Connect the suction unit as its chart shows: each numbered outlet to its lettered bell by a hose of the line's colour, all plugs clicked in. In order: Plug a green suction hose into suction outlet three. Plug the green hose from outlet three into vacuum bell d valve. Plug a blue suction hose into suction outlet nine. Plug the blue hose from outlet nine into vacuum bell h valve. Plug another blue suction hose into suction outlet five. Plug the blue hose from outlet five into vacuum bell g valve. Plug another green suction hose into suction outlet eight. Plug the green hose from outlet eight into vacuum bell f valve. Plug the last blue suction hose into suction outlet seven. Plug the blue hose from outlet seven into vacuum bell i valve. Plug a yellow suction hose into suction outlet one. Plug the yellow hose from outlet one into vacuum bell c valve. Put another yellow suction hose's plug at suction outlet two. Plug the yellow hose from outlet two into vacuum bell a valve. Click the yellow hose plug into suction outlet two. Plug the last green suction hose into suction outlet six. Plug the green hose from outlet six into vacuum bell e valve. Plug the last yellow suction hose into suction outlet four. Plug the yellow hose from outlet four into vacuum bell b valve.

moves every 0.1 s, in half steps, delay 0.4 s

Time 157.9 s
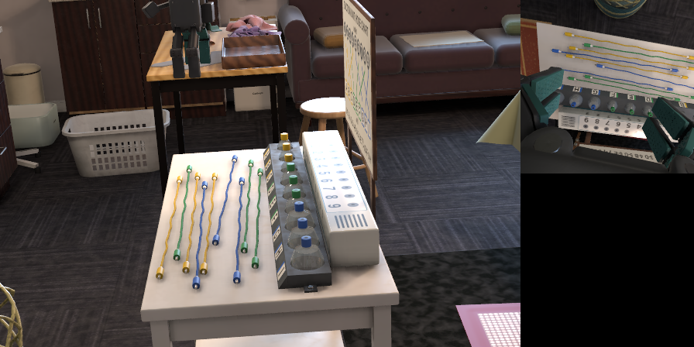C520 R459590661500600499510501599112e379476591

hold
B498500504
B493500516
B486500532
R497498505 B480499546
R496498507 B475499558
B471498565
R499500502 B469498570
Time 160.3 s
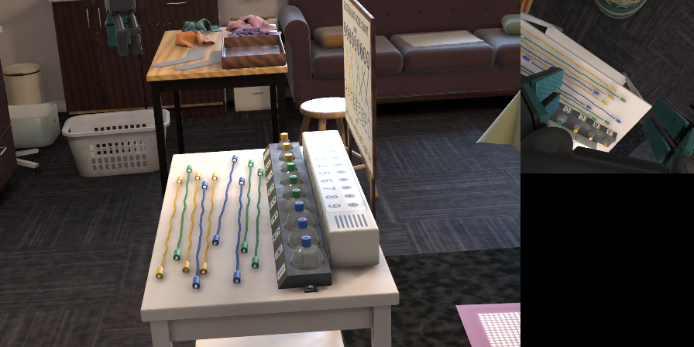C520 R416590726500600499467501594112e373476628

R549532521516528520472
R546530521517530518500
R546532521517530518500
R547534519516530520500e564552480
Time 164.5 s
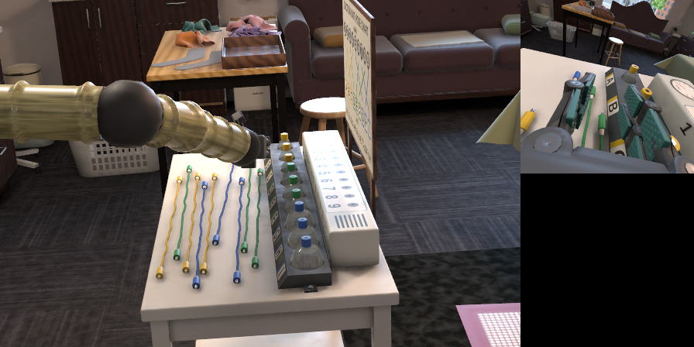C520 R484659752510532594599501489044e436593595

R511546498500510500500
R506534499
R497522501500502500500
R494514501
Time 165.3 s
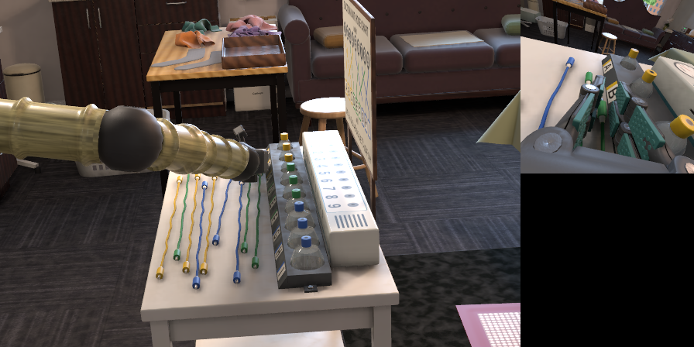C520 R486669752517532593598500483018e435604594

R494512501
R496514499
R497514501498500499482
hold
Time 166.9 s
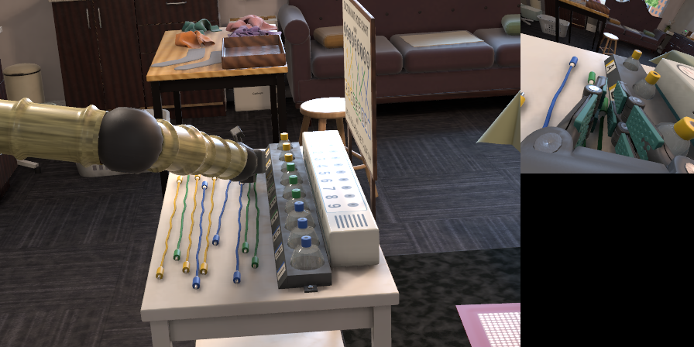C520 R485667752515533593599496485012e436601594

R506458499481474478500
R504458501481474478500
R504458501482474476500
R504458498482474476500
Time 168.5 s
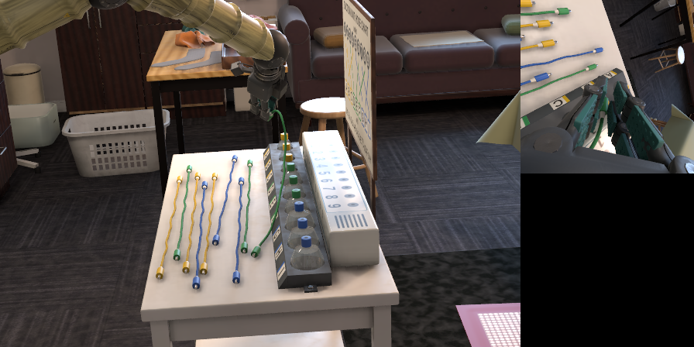C520 R491633748490576564557452566012e427538628

R529494481482474476500
R529494478482476476500
R529494478482476476500e493496517
R532496478482476476500e494498516
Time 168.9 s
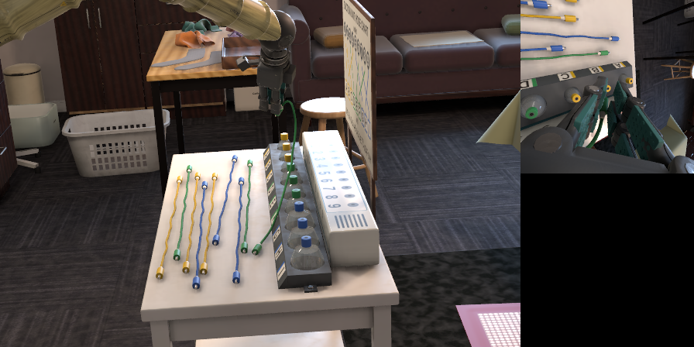C520 R496630744492584554538452579012e424534633

R532500478484476477500
R532500478484474477500
R532500478482474476500
R532500478482476476500
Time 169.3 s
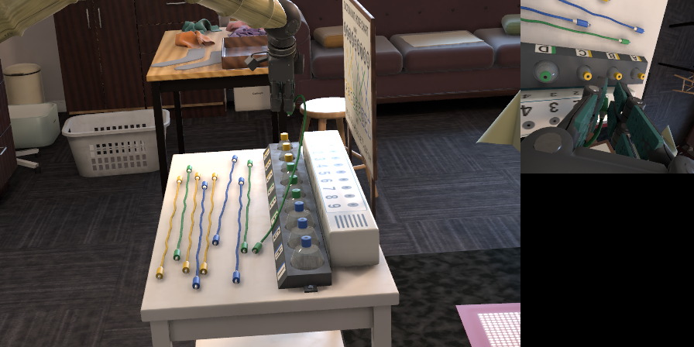C520 R504629739499592540511461591012e423533638

R533502476482476476500
R533504476482476476500
R533504476482476476500
R530506477482476476500
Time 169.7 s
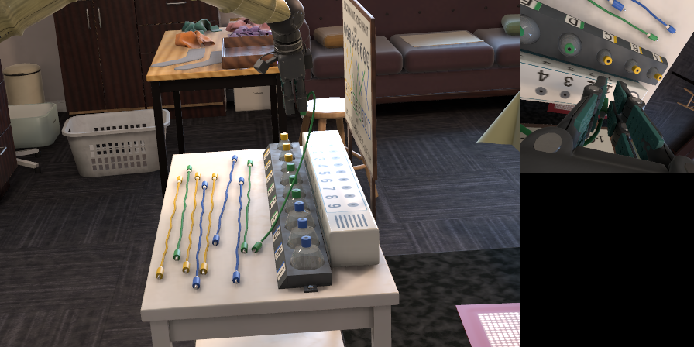C520 R511629734508595529486472595012e422533642

R532512478483476479500
R533524476489486488500
R533536479496496495500
R522528486
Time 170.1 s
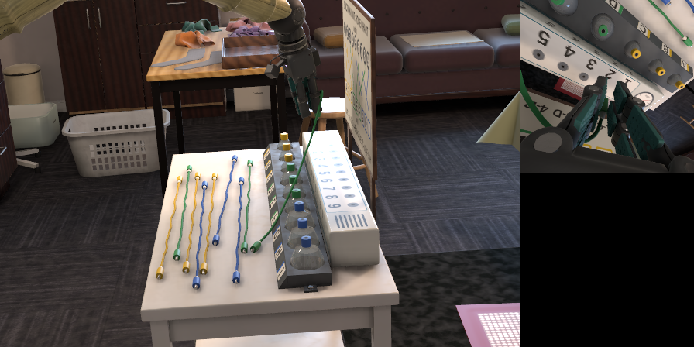C520 R518629728520596519465489593012e421532645

hold
hold
hold
hold
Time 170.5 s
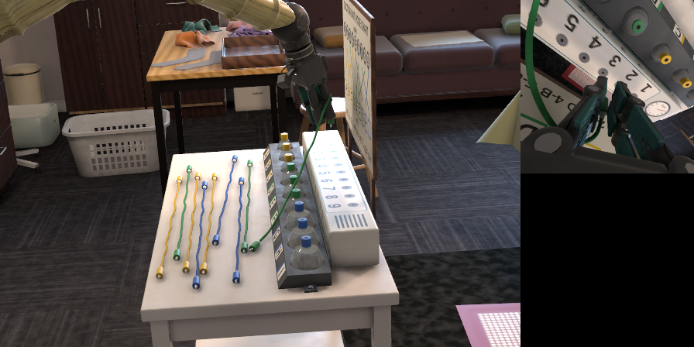C520 R525635723528595514455500589012e422535646

R501538496503500499500
R499570490504500501500
R500572493
R501548498
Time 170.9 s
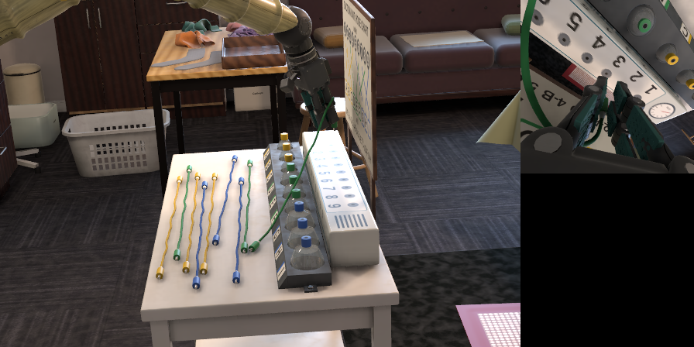C520 R526635723528595514455500589012e422536646

R497528501
R497516501
R500518500
R500522500e508516496
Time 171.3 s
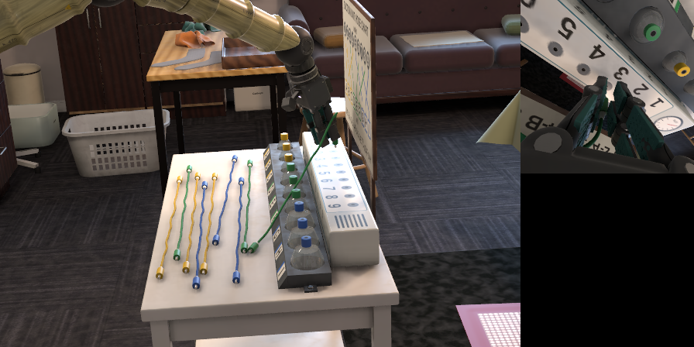C520 R527647721528595516455498589012e424541645

R498522499e508514496
R498528499
R500532500
R499534502
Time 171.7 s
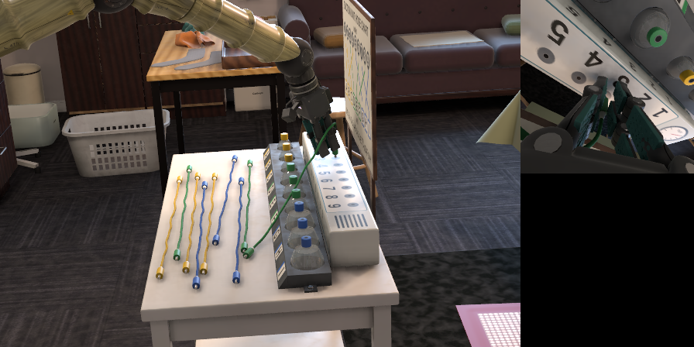C520 R526652722528595516455498589012e425544646

hold
hold
R498512499
R498500499
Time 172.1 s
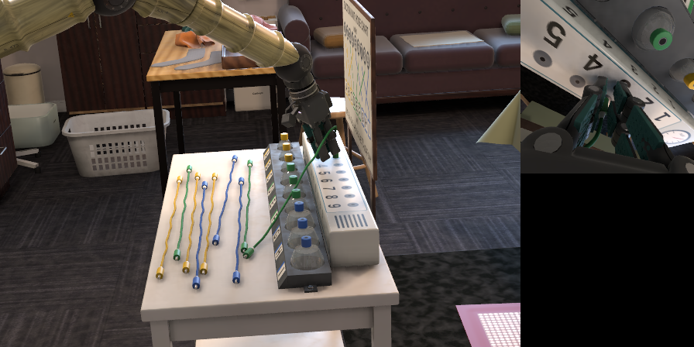C520 R526654722530594517455498589013e426545645

R498496499
hold
hold
R497498501500500500512
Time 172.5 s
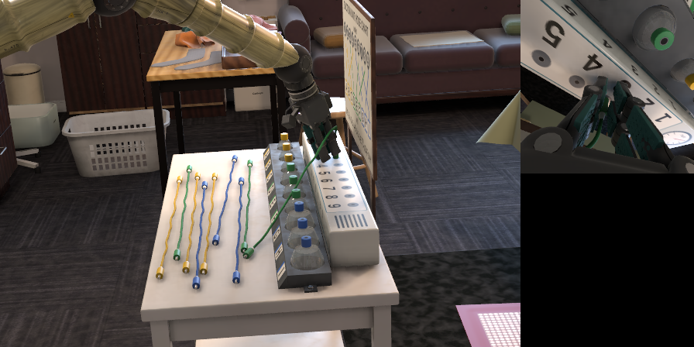C520 R526654722530594517455499589012e426545646

hold
hold
R500498500
hold
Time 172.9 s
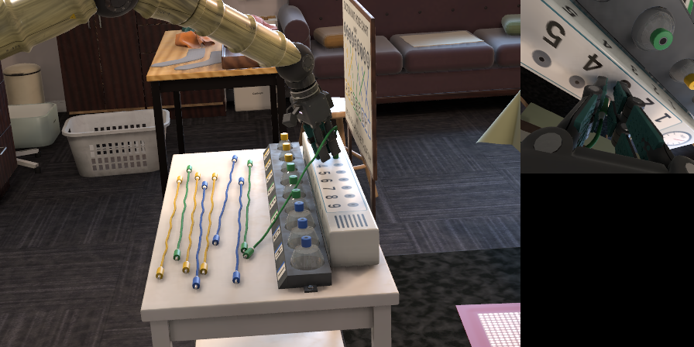C520 R527654722528595516455498589012e426545646

hold
R494480498
R484450492
R474420485
R466406482
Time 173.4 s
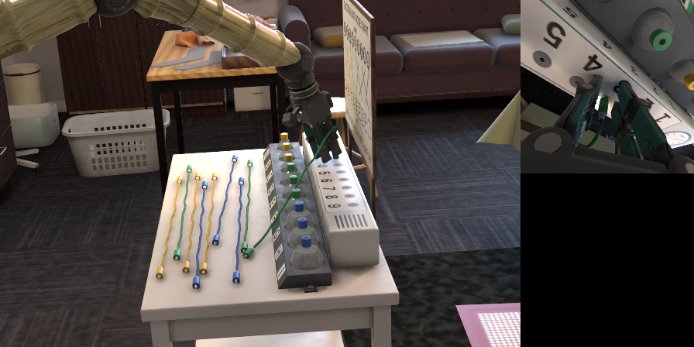C520 R526654721528595516455498589024e426545646

R459406475497496505500
R451414462488492511500e477436463
R442432450481488518500
R433452441476484522500
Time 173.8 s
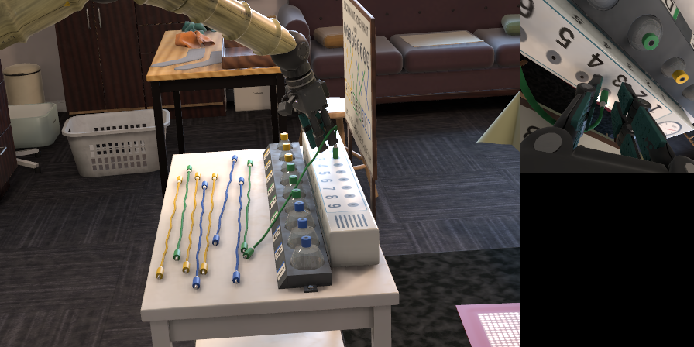C520 R523645720529594516455498589024e423536643

R429472433474484524500
R430484429473484526500
R429494426472484524519
R429500426472482524500e491482482
